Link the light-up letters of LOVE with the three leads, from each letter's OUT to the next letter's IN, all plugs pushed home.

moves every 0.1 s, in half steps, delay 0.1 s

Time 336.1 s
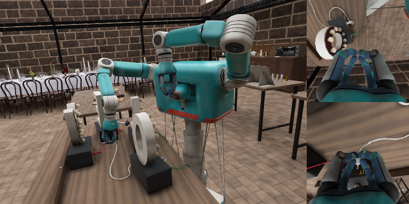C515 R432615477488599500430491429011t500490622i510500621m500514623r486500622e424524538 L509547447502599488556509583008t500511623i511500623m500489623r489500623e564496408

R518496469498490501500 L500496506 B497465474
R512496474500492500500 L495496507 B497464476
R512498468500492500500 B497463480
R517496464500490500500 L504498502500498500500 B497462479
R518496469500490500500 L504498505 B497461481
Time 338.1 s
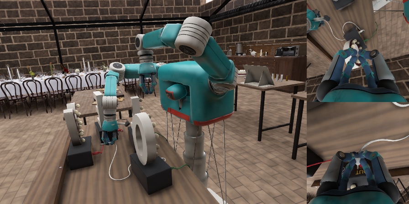C515 R433614473488599499433491426011t500490622i510500621m500514623r486500622e440532540 L489547459500599488574508566008t500511623i511500623m500489623r489500623e530495407

R505498493 L498498507 B495451487
R505496493500498500500 L498498504 B496450490
R508496488500496500500 L503498500 B496450493
R507496486 B495449499
R510498484500496500500 L507496496500498503500 B495449500
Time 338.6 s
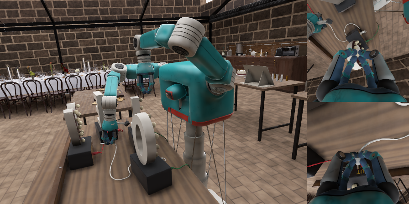C515 R431614475488599499432491427011t500490622i510500621m500514623r486500622e441533542 L486547462499599488577508563008t500511623i511500623m500489623r489500623e525495407

L509496498 B494449492
R500498506 L500498506500500500500 B495449492
R500498506 B495449493
R500498500 L501498502
R508496485500496500500 L509496492500498500500
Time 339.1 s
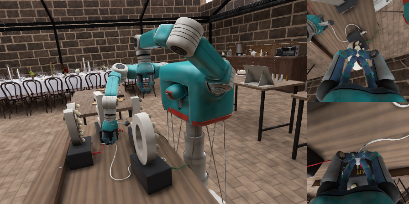C515 R432615475488599499432491427011t500490622i510500621m500514623r486500622e442533542 L486547463499599488577509563008t500511623i511500623m500489623r489500623e524495407

R509494489
hold
hold
hold
hold
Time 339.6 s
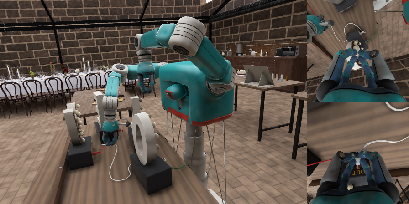C515 R433614473488599499434491425011t500490622i510500621m500514623r486500622e443534540 L487547462499599488576509564008t500511623i511500623m500489623r489500623e525495407

L501498502
hold
R501498502
L500498500t500498500i497500500m500503500r503500500 B500500500
R495500515501496502500 L486498502t500495500i494500500m500505500r506500500
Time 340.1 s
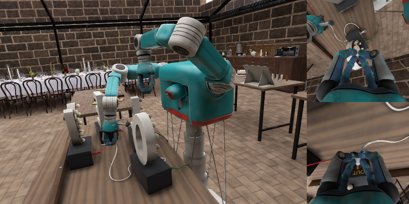C515 R433615472488599499434491425011t500490622i510500621m500514623r486500622e443534540 L487547461499599488576509564008t500511623i511500623m500489623r489500623e525495407

R482508534506490500500 L460500500501504502500m500505500
R471518570511488501500 L431500509502508506500t500495500i494500499m500506499r506500499
R467522584517484504500 L420496514502510511500t500498499i496500498m500503498r504500498
R466528574519478507500e487506527 L409500502504508517500t500495497i492500496m500508496r509500496
R467534566519478507500e490504519 L401502495507506520500t500495497i491500496
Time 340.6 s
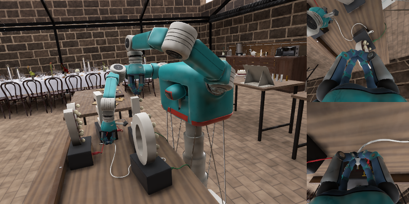C515 R427618485486599505442496419011t500490622i510500621m500514623r486500622e439534547 L473547462494599489579511561002t500507624i508500625m500492624r492500625e519498410

R472530553514482504500 L401502498508506525500
R481520540507486502500 L402500503509508529500r508500496
R490508522504492502500 L403500501512510532500
L402502500513510534500e484524503
R502498499 L401502501513508534500
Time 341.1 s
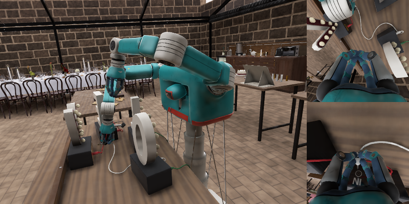C515 R420626498481597514454504411011t500490622i510500621m500514623r486500622e437536552 L445548462471596498579525556001t500507624i507500624m500493624r493500624e512505413

L399502502513508531500
L400502504512510529500
L400504504511510528500i493500496
L399504505511508522500
L400504507509508516500
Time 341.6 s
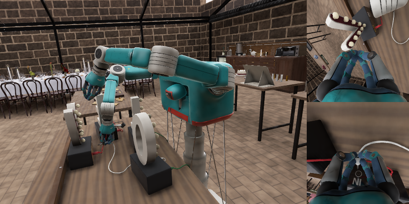C515 R420626498481597514454504411011t500490622i510500621m500514623r486500622e437536552 L413549462444582514574541553001t500507624i507500624m500493624r493500624e503516420

L416506507505506512500r507500496
L433508505504504507500
L459516504502504506500
L481526503
L496528501t500496497
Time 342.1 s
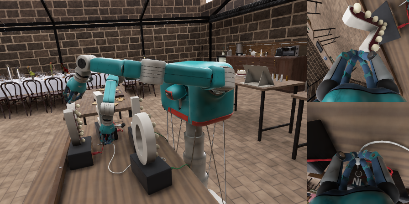C515 R420626498481597514454504411011t500490622i510500621m500514623r486500622e437536552 L395552463439577520573545551001t500507624i507500624m500493624r493500624e496523433

L500526500
L503522500
L503516500t500496498
L503518500m500506496
L501522502t500496498r505500497
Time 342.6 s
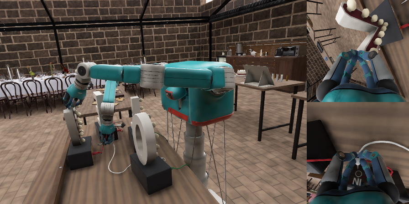C515 R420626498481597514454504411011t500490622i510500621m500514623r486500622e437536552 L394558463438576520573546551002t500507623i507500624m500493624r494500623e495527432

L503524503t500494497i491500495m500509495r507500496
Lt500488493i482500488m500518489r515500490
Lt500483489i474500481m500526482r523500483
Lt500483489
hold
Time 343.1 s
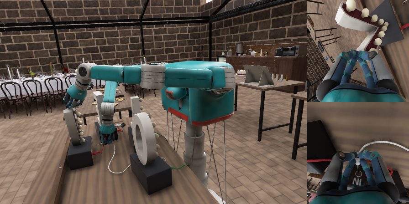C515 R420626498481597514454504411011t500490622i510500621m500514623r486500622e437536552 L394559463437575520572547551000t500506622i506500623m500493623r496500622e496527431

Lt500483490r523500484
R497498500
R496498498
Lt500483489m500525482
hold
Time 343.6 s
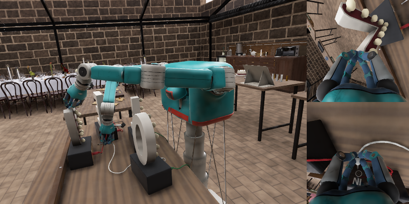C515 R420626498481597514454504411011t500490622i510500621m500514623r486500622e437536552 L394559463437575520572547551000t500506623i506500623m500493623r496500622e496527431

hold
hold
hold
hold
hold
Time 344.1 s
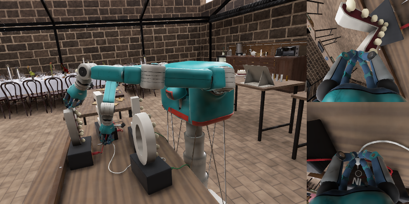C515 R420626498481597514454504411011t500490622i510500621m500514623r486500622e437536551 L394559463437575520572547551000t500506623i506500623m500493623r496500622e496527431

hold
R489498496498500504500
R477500491498500507500
R477500491497500505500
R483500493
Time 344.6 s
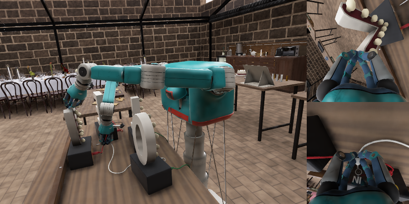C515 R418626497478597513454502411011t500490622i510500621m500514623r486500622e437537551 L394559463437575520572547551000t500506623i506500623m500493623r496500622e496527431

R485498495
R488498495
R488498495
R489498496
R493498498
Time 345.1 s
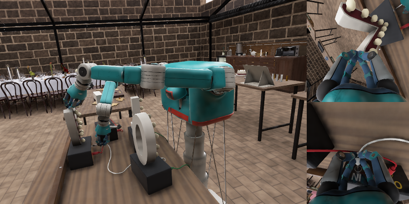C515 R414626495478597512454501411011t500490622i510500621m500514623r486500622e438538550 L394559463437575520572547551000t500506623i506500623m500493623r496500622e496527431

R496498498500500503500
hold
hold
R510498505
R521498509
